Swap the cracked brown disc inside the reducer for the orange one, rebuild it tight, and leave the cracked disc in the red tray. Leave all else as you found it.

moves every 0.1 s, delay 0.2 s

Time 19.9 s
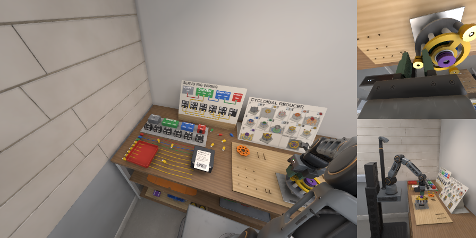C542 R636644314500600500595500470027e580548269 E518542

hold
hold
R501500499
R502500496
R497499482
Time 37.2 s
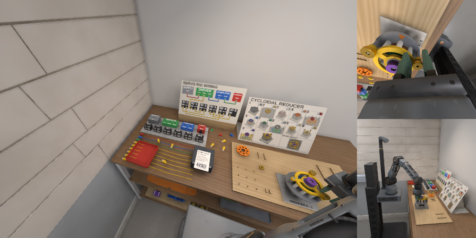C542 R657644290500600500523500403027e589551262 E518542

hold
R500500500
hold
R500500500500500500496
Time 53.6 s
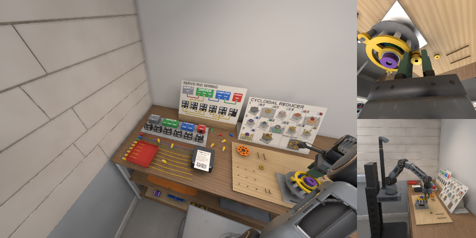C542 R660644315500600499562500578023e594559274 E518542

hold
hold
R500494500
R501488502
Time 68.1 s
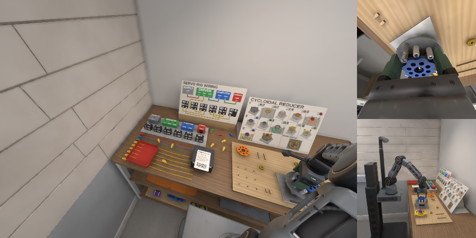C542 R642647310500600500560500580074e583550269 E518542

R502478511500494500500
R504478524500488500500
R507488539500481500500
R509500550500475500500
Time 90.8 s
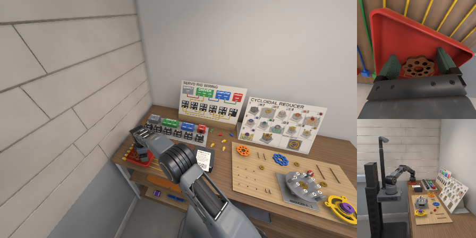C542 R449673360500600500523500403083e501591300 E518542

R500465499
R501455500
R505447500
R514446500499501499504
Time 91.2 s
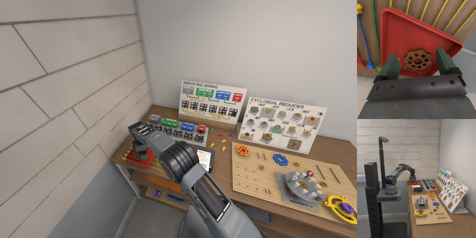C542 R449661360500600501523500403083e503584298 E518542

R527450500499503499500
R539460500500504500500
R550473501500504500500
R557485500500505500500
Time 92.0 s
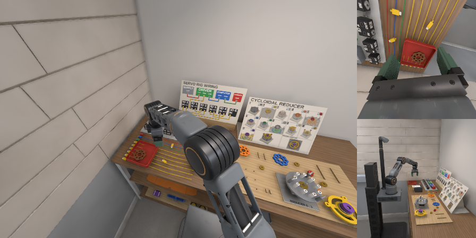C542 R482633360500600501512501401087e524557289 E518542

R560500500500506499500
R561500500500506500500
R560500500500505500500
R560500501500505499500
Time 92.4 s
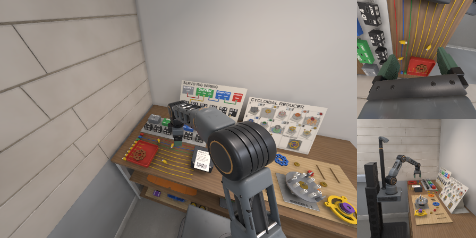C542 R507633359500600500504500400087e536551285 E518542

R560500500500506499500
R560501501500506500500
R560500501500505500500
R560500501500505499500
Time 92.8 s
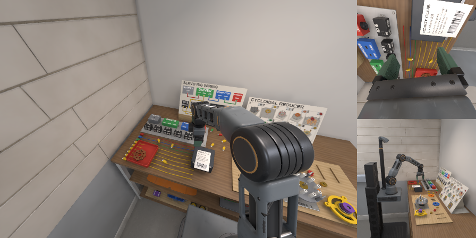C542 R530633359500600500497500400087e543548283 E518542

R560500500500506499500
R560500501500506499500
R560500501500505500500
R560500501500505500500
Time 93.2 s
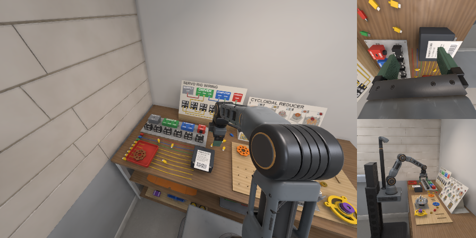C542 R559633359500600500487500401087e554548283 E518542

R560501501500506499500
R560503501500506499500
R559508501500505499500
R556517501500505499500
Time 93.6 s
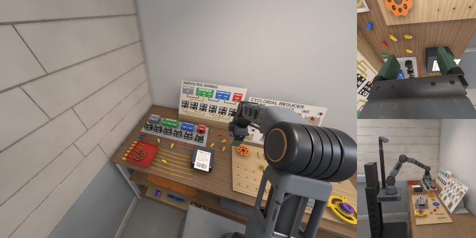C542 R585634359500600500479500402087e563551285 E518542

R548530501500504500500
R537541501500503500500
R523546501500502499500
R512542501
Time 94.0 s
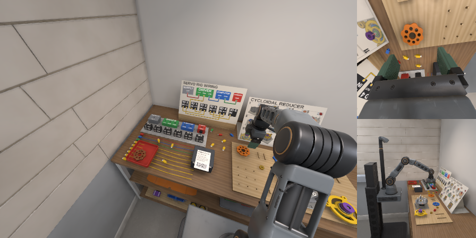C542 R606641359500600500473500404087e571556290 E518542

R504532501501501499500
R501521500
R500509500500500500500
R500502500
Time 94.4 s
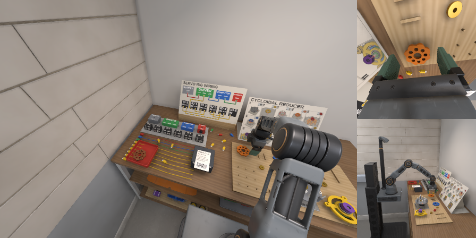C542 R612659359501600500471500404087e577564296 E518542

hold
hold
R500509501500500500497
R501518501
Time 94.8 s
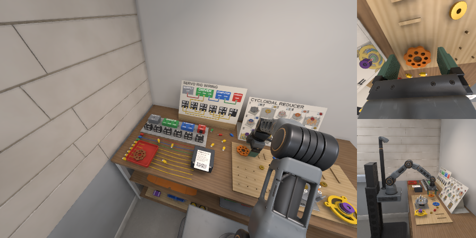C542 R612660359501600500471500404087e578564297 E518542

R501520501
R501515500500500500496
R500509500
R500503500
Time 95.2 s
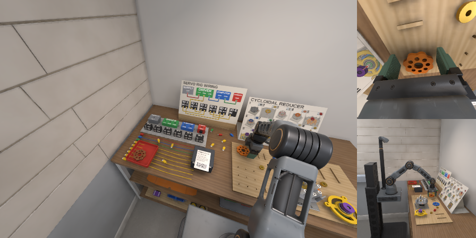C542 R613667359501600500471500404081e579567299 E518542

hold
R500500499500500500497
R500500500
R500500500500500500497
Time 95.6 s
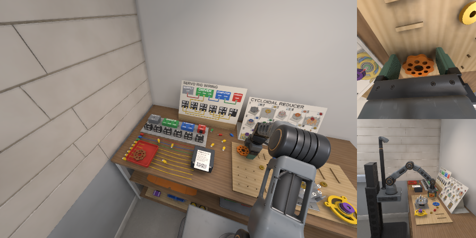C542 R613668359501600500471500404078e579568300 E518542

hold
R500500500500500500497
hold
R500500500500500500497
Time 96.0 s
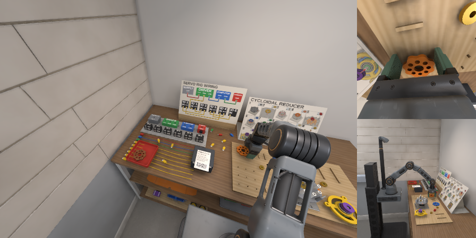C542 R613668359501600500471500404075e579568299 E518542

hold
R500500500500500500497
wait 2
R500489500
R500477500
R502464498500499500500
R504456495500498500500
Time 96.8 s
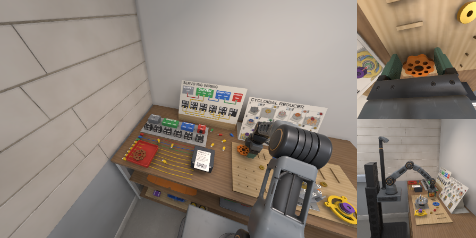C542 R613663359501600500471500404075e578566298 E518542

R509452490500496500500
R513453484500494500500
R521460477500491500500
R527469470500488501500
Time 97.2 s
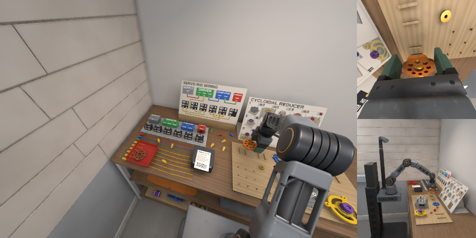C542 R616644355501600500477500403075e576557289 E518542

R531480465500485501500
R533488463500484500500
R534494462500484500500
R535498461500484500500
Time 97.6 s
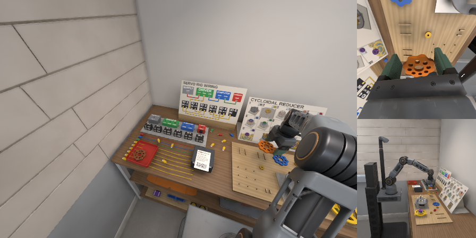C542 R629634340500600500498500400075e578552280 E518542

R535500460499484500500
R535500460499484499500
R535500461500484499500
R534502462500484500500
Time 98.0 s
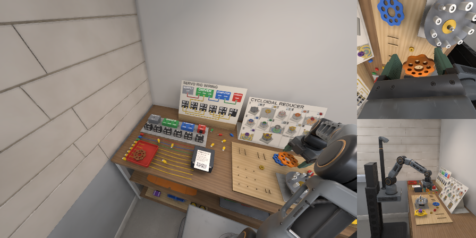C542 R642634325500600500519500402075e582551275 E518542

R529513468500487500500
R521525477500490500500
R511530488
R503526496
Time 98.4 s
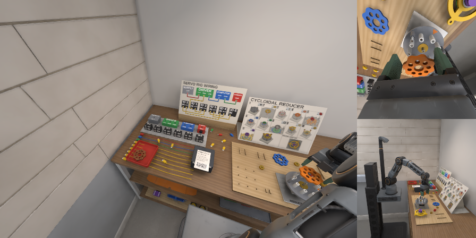C542 R655637310500600500539500408075e588552270 E518542

R500515500500500499500
hold
hold
hold
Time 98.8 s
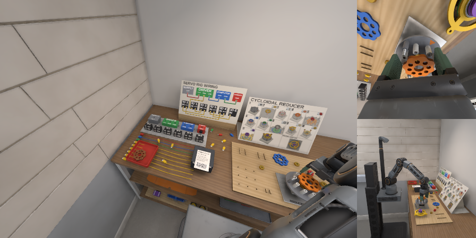C542 R657646308501600500542500409075e592556270 E518542

R499500500
R499500500500499500500
hold
hold
hold
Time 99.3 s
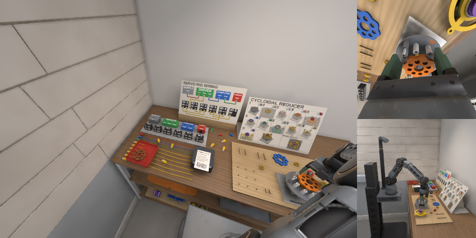C542 R657646308501600500542500409075e592555270 E518542

R500500500500501500500
hold
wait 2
R500502500
R500504500
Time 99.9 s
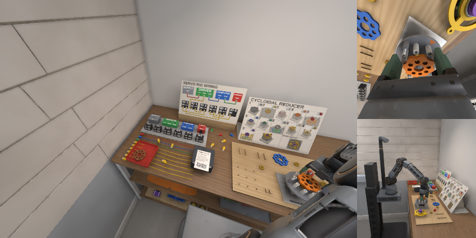C542 R657646308501600500542500409075e592555270 E518542

R500506500
R500506500
R500506500
R500506500
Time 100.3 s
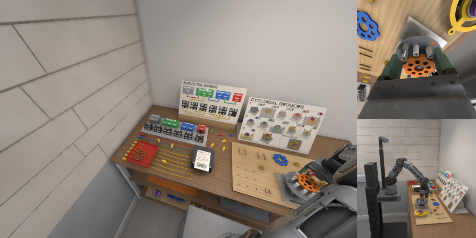C542 R657648308501600500542500409075e593556271 E518542

R500506500
R500505500
R501505500
R501505500
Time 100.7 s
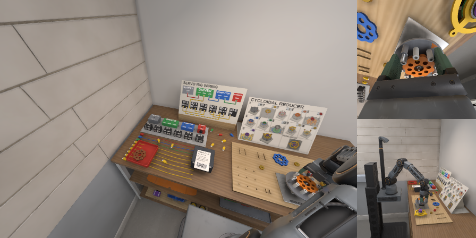C542 R657651308501600500542500409075e594557271 E518542

R500506500
R500505500
R500503500
hold
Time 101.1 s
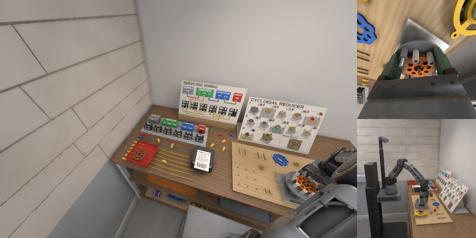C542 R657653308501600500542500409075e595558272 E518542

hold
R500501500500500500507
hold
hold
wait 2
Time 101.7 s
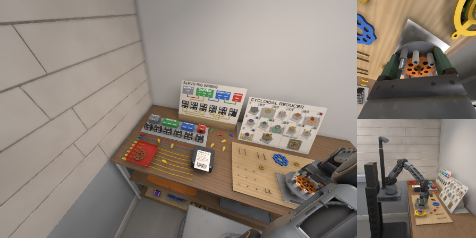C542 R657653308501600500542500409075e595558272 E518542

hold
R500493500
R500482500
R500473500
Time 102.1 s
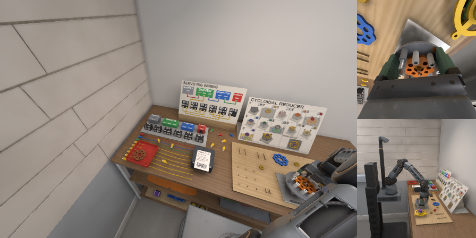C542 R657654308501600500542500409082e594558272 E518542

R500468500
R496473498500500500460
R488484494499500500460
R483495492499500500460
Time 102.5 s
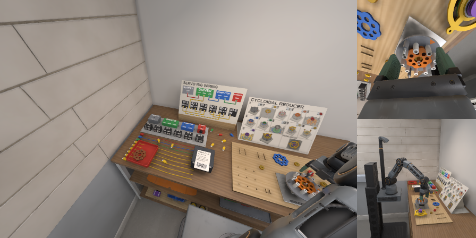C542 R657644308501600500542500409082e591555270 E518542

R482501492
R485509493
R493518497500500501460
R499519500500500501462
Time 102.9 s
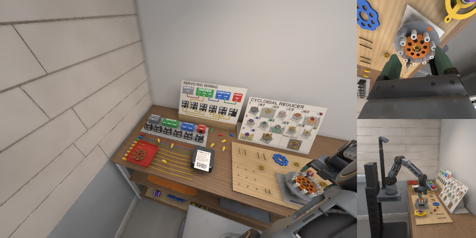C542 R650640305501600500542499409068e585550267 E518542

R500510500
hold
hold
hold
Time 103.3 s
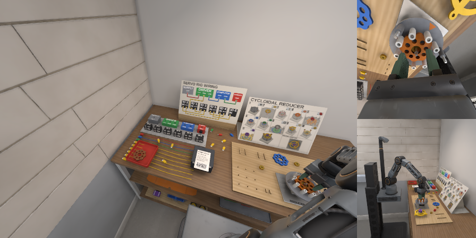C542 R649646305500600500542500409042e587551268 E518542

hold
R500500500
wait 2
R502507501
R503513502
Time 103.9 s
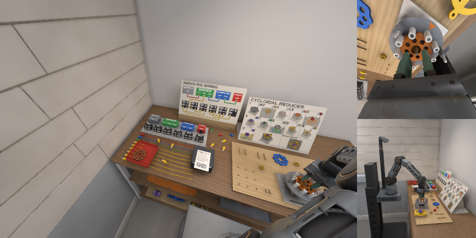C542 R649646305500600500542500409026e587551268 E518542

R503516501
R501513500
R500508500
hold
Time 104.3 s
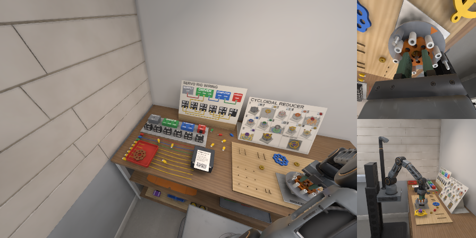C542 R650650305500600500542500409026e589553269 E518542

hold
R500501500500498500500
R500501499500495500500
R500501499500494500500
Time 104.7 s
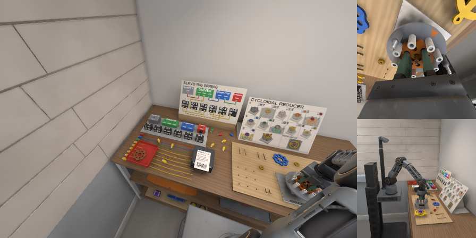C542 R650652305501600500542500409026e590554270 E518542

R499501499500494500500
R499501499
hold
hold
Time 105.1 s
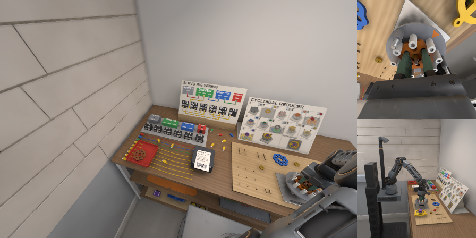C542 R650652305501600500549500413026e590553269 E518542

R500501499
R500501499500499501500
hold
hold
R499501498
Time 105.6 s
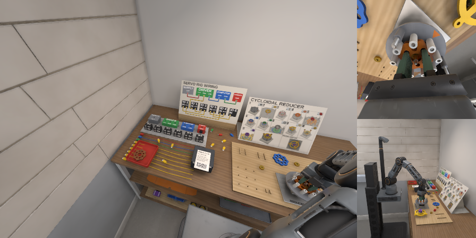C542 R650652305500600500550500413026e590553269 E518542

R499501498500499500500
hold
hold
R500491499
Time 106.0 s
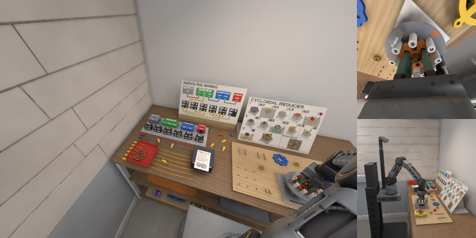C542 R650652304500600500551500414026e590553269 E518542

R500480499
R500471500
R501470502500499500507
R509471506500492500500
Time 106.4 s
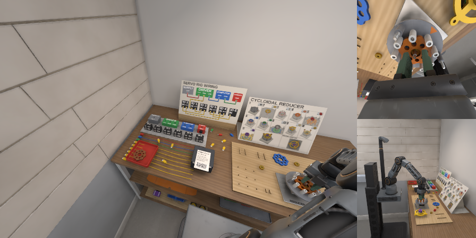C542 R650646304500600500551500414026e588552268 E518542

R519474512500483500500
R533485521500472500500
R544497528500462500500
R549507531500457500500
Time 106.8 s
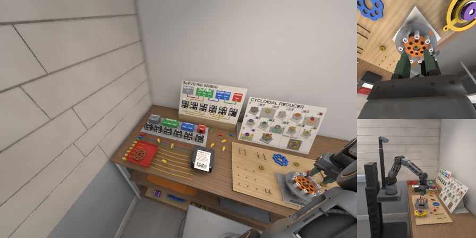C542 R655635308500600500565500424033e587551267 E518542

R548515530500458499500
R542527527500463499500
R534539523500470499500
R523546515501480500500
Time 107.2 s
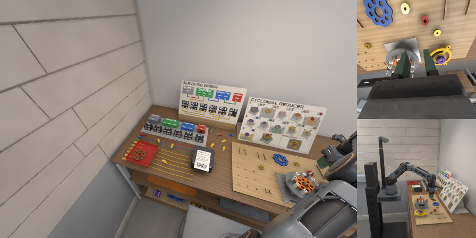C542 R677640321500600499598500480033e606573279 E518542

R513545508501489500500
R506535503501495499500
R502524501
R500512500
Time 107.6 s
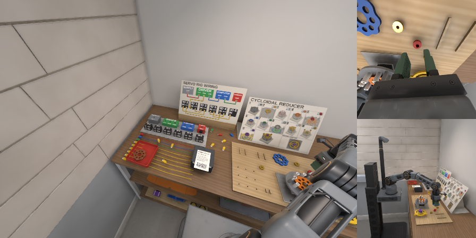C542 R684656326500600500600500501033e612588283 E518542

hold
hold
hold
R500508500
R500516500
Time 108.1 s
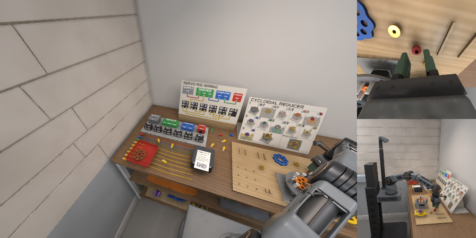C542 R684661326501600500600499501033e613590284 E518542

R500519500
R500515500
R499509500
hold
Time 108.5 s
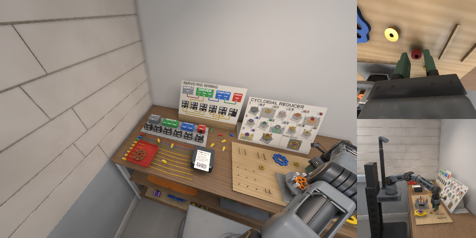C542 R684667326501600500600499501033e614593284 E518542

hold
R500499500500499500467
hold
hold
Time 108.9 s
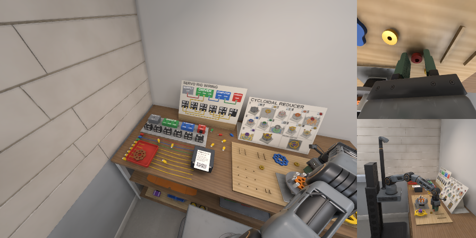C542 R684668326501600500600499501033e614593284 E518542

hold
hold
hold
hold
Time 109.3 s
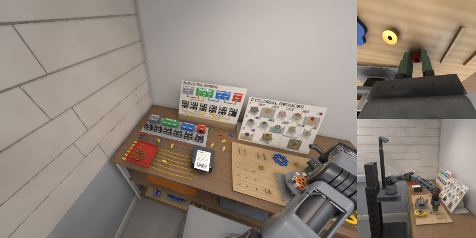C542 R684668326501600500600499502022e614593284 E518542

hold
R500490500
R500477500
R498461499500498500500
R494450496500494500500
R485445491500485500500
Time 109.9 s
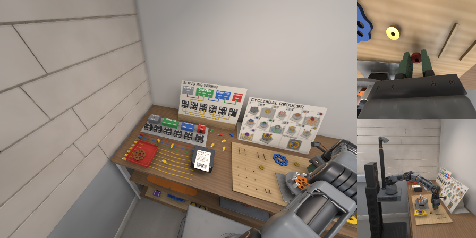C542 R684662326501600500600499502022e613591284 E518542

R475447485499474500500
R463457479499462500500
R454469474500453501500
R449483470500448501500
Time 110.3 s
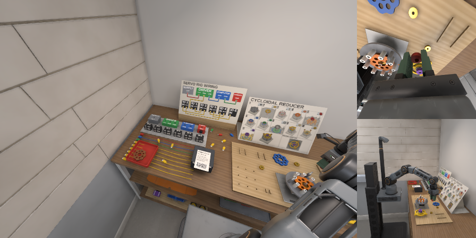C542 R674638320502600500592498539022e602568277 E518542

R449495469499448501500
R456510474499455500500
R466522481500465500500
R481527489500480501500
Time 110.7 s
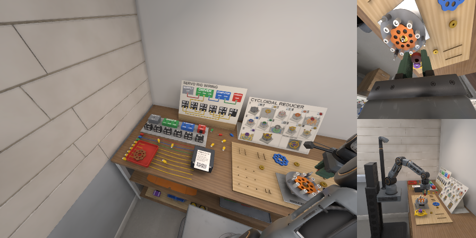C542 R653635308502600500543499590022e586550268 E518542

R494524496499493501500
R500514500
R500505500500500500500
hold
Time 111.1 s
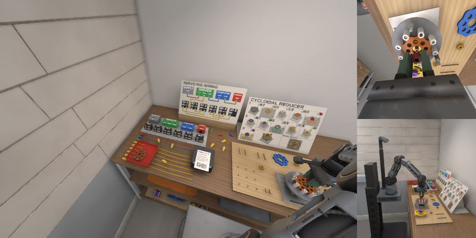C542 R648644305500600499526500596022e586550267 E518542

R500500500
hold
R500502501
R500505501
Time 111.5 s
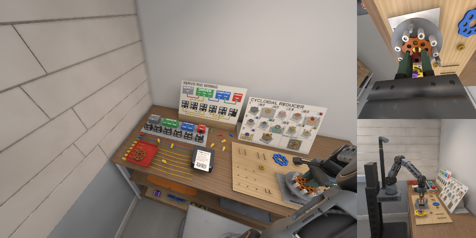C542 R648644305501600500526500596022e586550267 E518542

R500506500
R500506500
R500505500500502500500
R500504500
